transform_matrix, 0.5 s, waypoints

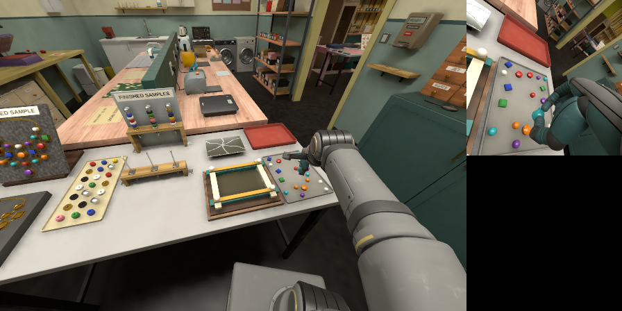R 424 -7 136, 0 0 -100, 97 -22 0, 5, tips 15 26 91, 15 49 92, 5 38 54. Base. Head 8 42. Camera 38 170 528, 73 10 -68, 14 -99 0
matrix: 0.222 0.975 0.002 0.424 0.975 -0.222 0.003 -0.007 0.003 0.001 -1.000 0.136; gripper: 0.005; thumb: 0.015 0.026 0.091; index: 0.015 0.049 0.092; middle: 0.005 0.038 0.054
base: 0.000 0.000 0.000
head: 0.140 0.731

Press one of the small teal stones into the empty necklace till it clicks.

matrix: 0.222 0.975 0.002 0.425 0.975 -0.222 0.002 -0.008 0.003 0.001 -1.000 0.136; gripper: 0.000; thumb: 0.016 0.035 0.086; index: 0.017 0.040 0.087; middle: 0.005 0.037 0.054
base: 0.002 0.023 0.036
